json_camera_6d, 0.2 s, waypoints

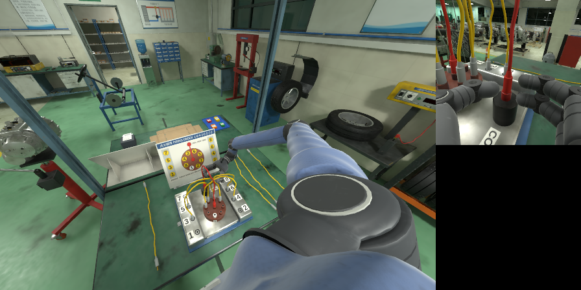R -64 227 951, -64 60 -49, -77 -43 48, 25, tips 0 -25 159, 15 23 160, -15 23 160. Base. Head -40 39. Camera 1733, 0 -77 -64
{"arm": {"position": [-0.064, 0.227, 0.951], "rotation": [-0.075, -0.677, -0.732, -0.768, -0.429, 0.475], "gripper": 0.025, "thumb": [0.000, -0.025, 0.159], "index": [0.015, 0.023, 0.160], "middle": [-0.015, 0.023, 0.160]}, "base": [0.000, 0.000, 0.000], "head": [-0.698, 0.689]}

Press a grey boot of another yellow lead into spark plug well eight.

{"arm": {"position": [-0.044, 0.204, 0.968], "rotation": [-0.125, -0.590, -0.798, -0.803, -0.412, 0.430], "gripper": 0.025, "thumb": [0.000, -0.024, 0.159], "index": [0.015, 0.024, 0.160], "middle": [-0.015, 0.023, 0.160]}, "base": [0.000, 0.000, -0.001], "head": [-0.696, 0.690]}
